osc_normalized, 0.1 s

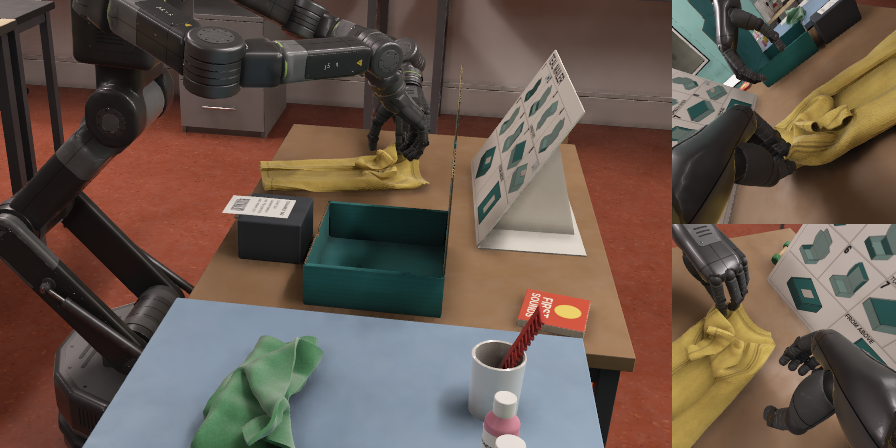R 555 -151 883, -30 12 -95, 85 49 -21, 55, tips 15 11 124, 21 81 125, 4 82 125, -13 83 122, -27 84 109. L 567 28 815, 5 -27 -96, -16 95 -28, 0, tips 14 -39 125, 22 -50 126, 3 -49 126, -12 -47 121, -27 -49 110. Base. Camera 685 -1744 1468, -13 89 -43, 99 16 3

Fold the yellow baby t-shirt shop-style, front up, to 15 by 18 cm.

[0.000, 0.000, 0.000, 0.000, 0.000, 0.000, -0.15, 0.000, 0.000, 0.000, 0.000, 0.000, 0.000, 0.000, 0.000, 0.000, 0.000, 0.000, 0.000, 0.000, 0.000, 0.000, -0.002, -0.004, 0.018, -0.077, -0.013, 0.001, 1.00, 0.000, 0.000, 0.000, 0.000, 0.000, 0.000, 0.000, 0.000, 0.000, 0.000, 0.000, 0.000, 0.000, 0.000, 0.000, 0.000, 0.000, 0.000]
